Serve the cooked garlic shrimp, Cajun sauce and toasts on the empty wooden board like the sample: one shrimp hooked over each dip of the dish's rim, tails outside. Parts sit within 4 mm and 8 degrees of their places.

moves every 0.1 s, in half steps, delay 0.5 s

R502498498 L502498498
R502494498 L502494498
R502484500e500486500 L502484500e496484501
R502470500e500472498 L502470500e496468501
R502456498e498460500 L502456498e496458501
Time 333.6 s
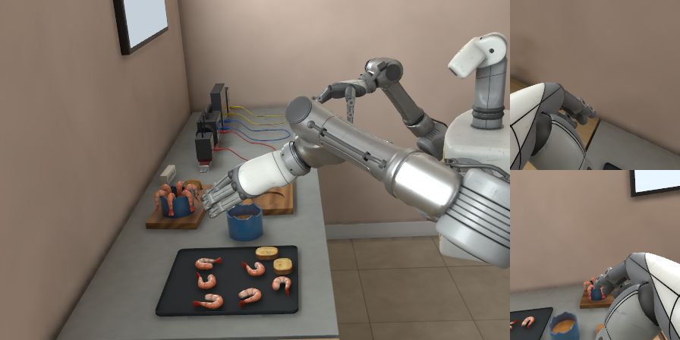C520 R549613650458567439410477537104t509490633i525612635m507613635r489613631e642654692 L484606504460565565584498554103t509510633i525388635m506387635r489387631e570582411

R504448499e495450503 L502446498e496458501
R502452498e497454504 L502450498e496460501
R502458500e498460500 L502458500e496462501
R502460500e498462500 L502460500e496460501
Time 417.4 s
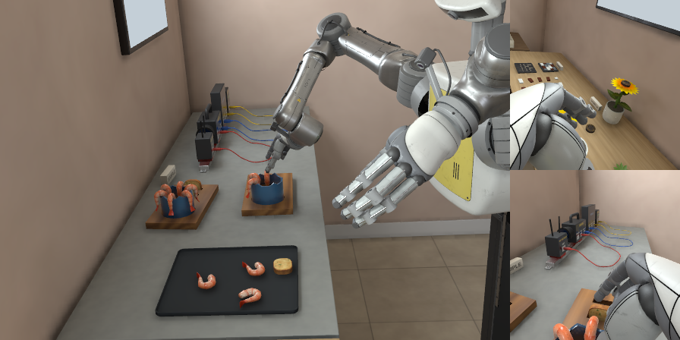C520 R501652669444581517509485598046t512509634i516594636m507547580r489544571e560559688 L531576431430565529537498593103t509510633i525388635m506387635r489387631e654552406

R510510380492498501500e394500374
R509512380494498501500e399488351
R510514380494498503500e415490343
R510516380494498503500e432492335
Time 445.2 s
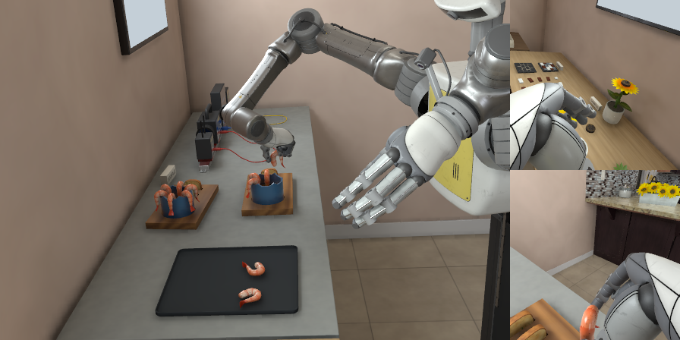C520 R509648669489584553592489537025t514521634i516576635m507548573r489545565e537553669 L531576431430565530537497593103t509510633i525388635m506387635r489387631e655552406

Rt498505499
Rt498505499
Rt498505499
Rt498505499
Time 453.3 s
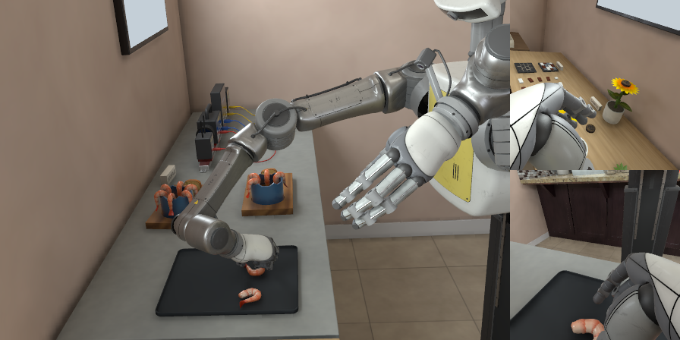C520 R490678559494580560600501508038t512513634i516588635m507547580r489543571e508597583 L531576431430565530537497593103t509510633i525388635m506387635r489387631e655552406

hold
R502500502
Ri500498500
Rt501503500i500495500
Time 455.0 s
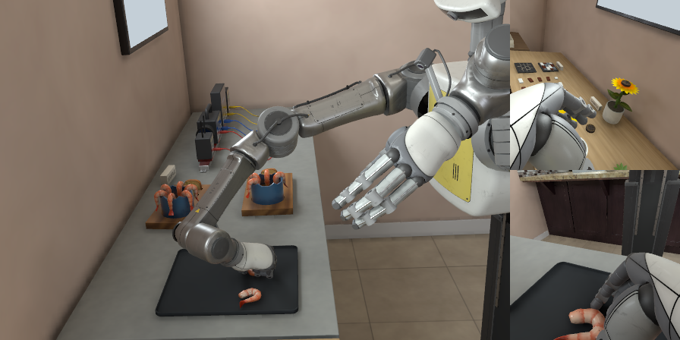C520 R490683559494580560600502508027t513518634i517575636m507547580r489543571e509601581 L531576431430565530537497593103t509510633i525388635m506387635r489387631e655552406

Rt500507499i500494499r500500497
Rt500507500m500500497r500500497
Rm500500497r500501497
Rt500506500
R502498502
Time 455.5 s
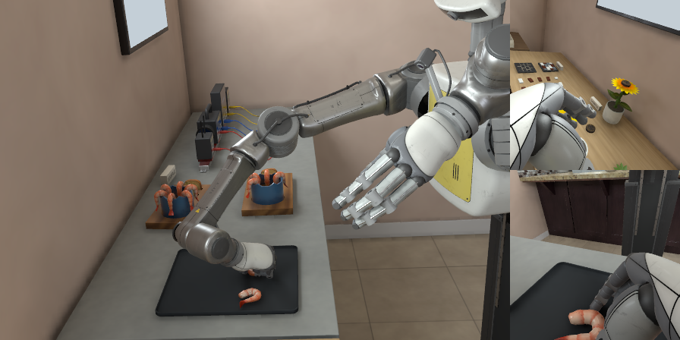C520 R490683559494580560600501508025t513518634i516573635m507547578r489543570e509601581 L531576431430565530537497593103t509510633i525388635m506387635r489387631e655552406

R502490502
R504482503
R504468503t500506499
R501456504
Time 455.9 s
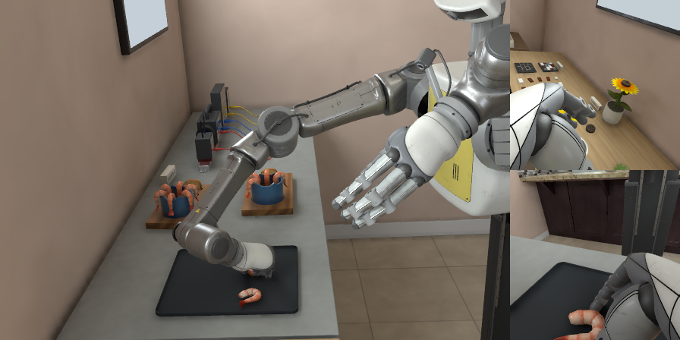C520 R490683559494580560600502508025t513519634i516572636m507547574r489544566e509601581 L531576431430565530537497593103t509510633i525388635m506387635r489387631e655552406

R501442506498500500500t500506499
R503436508498496500500t500506499
R506444517494492497500t500506499
R508456527490486497500t500506499
R510462544484474498500t499506499
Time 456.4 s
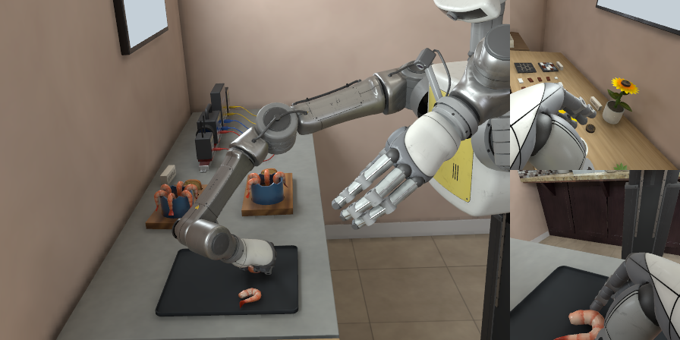C520 R490679559494580560600501508024t513519634i516572636m507547574r489544566e508598582 L531576431430565530537497593103t509510633i525388635m506387635r489387631e655552406

R512464558480466499500t499506499
R515466569477458503500t499506499
R518468575475454505500t499506499
R518472577479450505500t499506500
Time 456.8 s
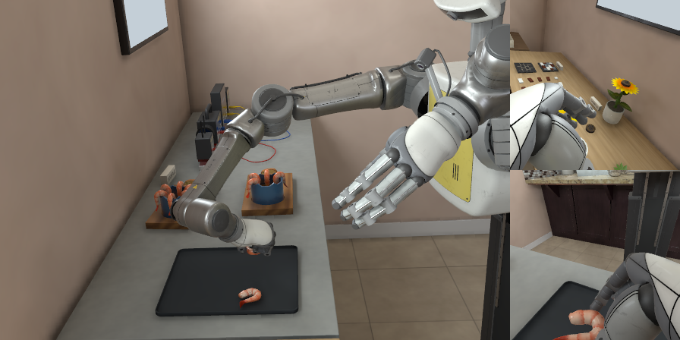C520 R490667561492581558599501511024t513520634i516572636m507547574r489544566e506587588 L531576431430565530537497593103t509510633i525388635m506387635r489387631e655552406

R517476579483448506500t499506500i501494499
R515478579489448505500t499506499e527444582
R515480581494448501500t499507499m500500499r500500499e530450575
R515482581499446496500t499507499
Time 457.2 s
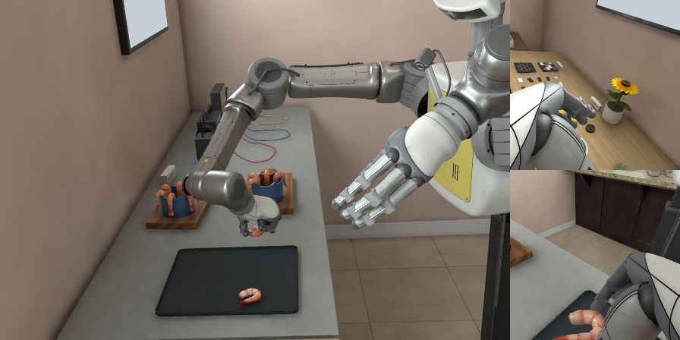C520 R492660571479588542593505536024t513520634i516572636m507547574r489544566e505572604 L531576431430565530537497593103t509510633i525388635m506387635r489387631e655552406

R515482581505446493500t499506499
R513482581510448485500t499506499
R510482576513452480500t499506499
R506486572516456474500t499506499
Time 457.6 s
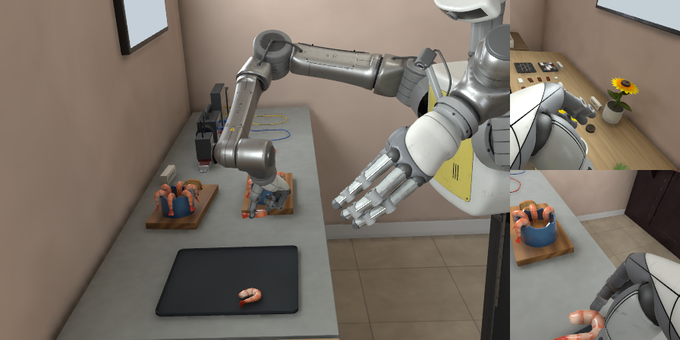C520 R495654587463591518572516567024t513520634i516572636m507547574r489544566e510559625 L531576431430565530537497593103t509510633i525388635m506387635r489387631e655552406

R507486568519460468500t499506499
R505488563519464464500t499506499
R504490559519466462500t499506499e514486512
R504490555520468460500t498506499
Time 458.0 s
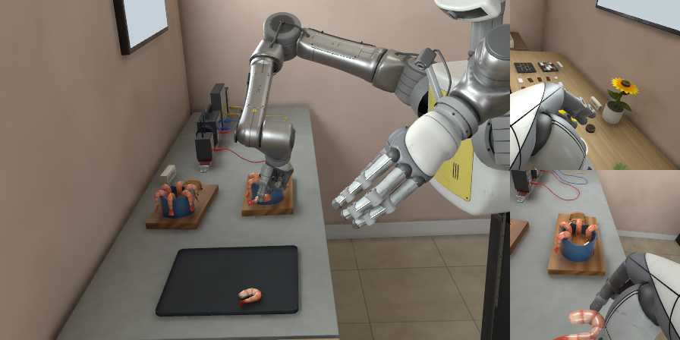C520 R498651604464593504540512591024t513520634i516573636m507547573r489544565e518551641 L531576431430565530537497593103t509510633i525388635m506387635r489387631e655552406

R505492551520468458500t498506499
R503494549520470458500t498506499
R503496549520470458500t498506499
R503496549518470458500t498506499
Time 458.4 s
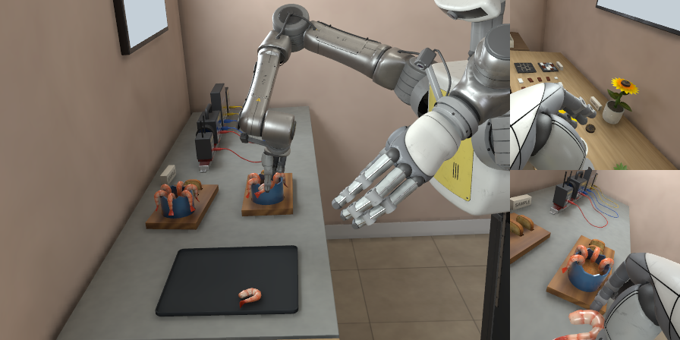C520 R500648618485599507511495599024t514520634i516573636m507547573r489544565e524547650 L531576431430565530537497593103t509510633i525388635m506387635r489387631e655552406

R505496549518470458500t498506499
R507498549520468460500t498506499
R509502550520466460500t498506499
R509504550521464463500t498507499e490502484
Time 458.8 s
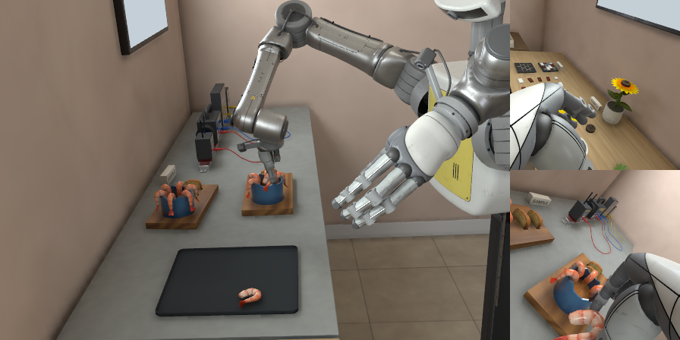C520 R502646630513597521483482597024t513520634i516572636m507547573r489544565e526545652 L531576431430565530537497593103t509510633i525388635m506387635r489387631e655552406

R509504552521464467500t498507499
R509508550520466472500t498506499e497514506
R512514544519468480500t498506499e496524512
R511522536514474488500t498506499
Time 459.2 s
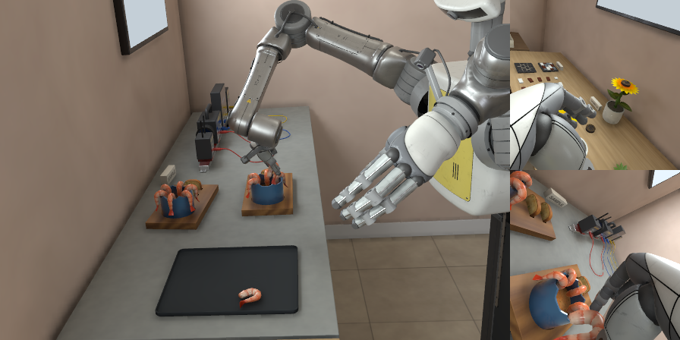C520 R503645642535585539455479587024t513520634i516572636m507547573r489544565e526545651 L531576431430565530537497593103t509510633i525388635m506387635r489387631e655552406

R507528525509482493500t498506499
R504534513506492497500t498506499
R503534505t498506499
R502520500500500500500t498506499m500500501
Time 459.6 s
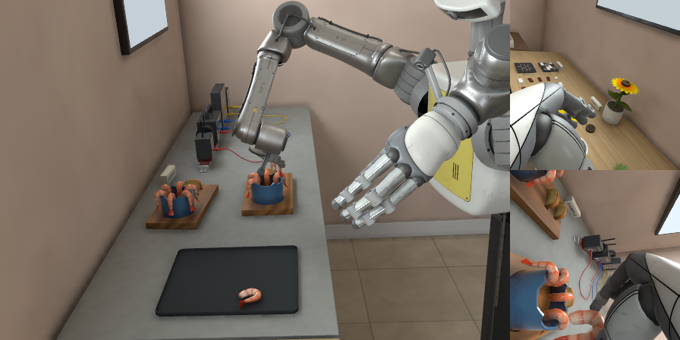C520 R505646653542567561429482568024t513520634i516572636m507547573r489544565e525546651 L531576431430565530537497593103t509510633i525388635m506387635r489387631e655552406

R502506500t498506499r500500501
Rt498506500
Rt498506500
Rt498506499
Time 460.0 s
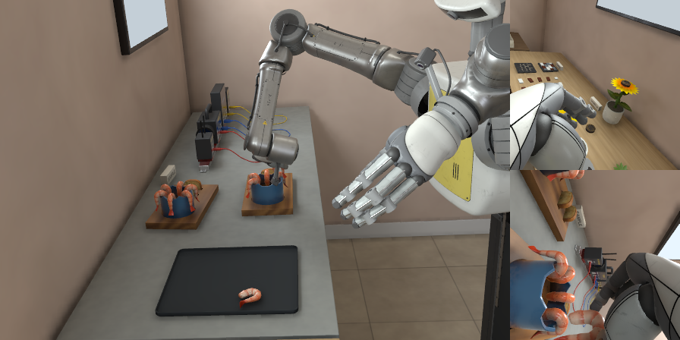C520 R506651659537559572419483556024t513520634i516572636m507547573r489544565e522552650 L531576431430565530537497593103t509510633i525388635m506387635r489387631e655552406

Rt498506499
R500498500t498506499
Rt498506499
Rt498506499
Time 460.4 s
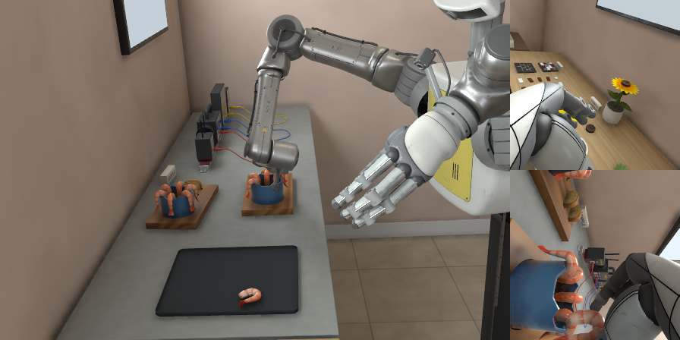C520 R506655660537558572419483556024t513520634i516572636m507547573r489544565e521554650 L531576431430565530537497593103t509510633i525388635m506387635r489387631e655552406

Rt498506499
Rt498506499
Rt498506499
R502510500500498500500t498506499
